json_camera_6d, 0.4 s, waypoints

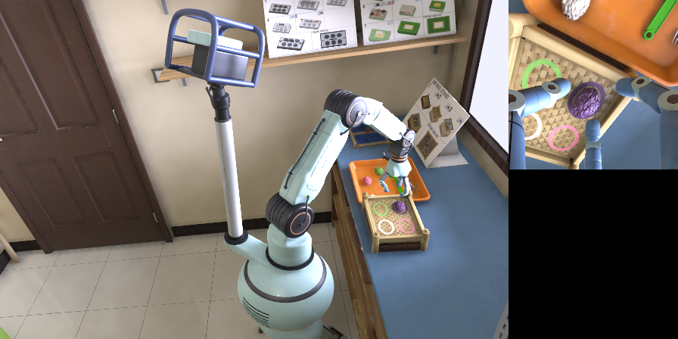R 572 78 1567, 14 80 59, 99 -6 -16, 55, tips 0 -36 146, 30 18 146, -31 17 146. Base. Camera 1181, -14 -80 -58
{"arm": {"position": [0.572, 0.078, 1.567], "rotation": [0.092, -0.599, 0.795, 0.986, -0.059, -0.158], "gripper": 0.055, "thumb": [0.000, -0.036, 0.146], "index": [0.030, 0.018, 0.146], "middle": [-0.031, 0.017, 0.146]}, "base": [0.000, 0.000, 0.000]}

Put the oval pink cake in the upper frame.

{"arm": {"position": [0.537, 0.012, 1.701], "rotation": [0.101, -0.604, 0.791, 0.985, -0.049, -0.163], "gripper": 0.055, "thumb": [0.000, -0.036, 0.146], "index": [0.031, 0.018, 0.146], "middle": [-0.031, 0.017, 0.146]}, "base": [0.000, 0.000, 0.000]}
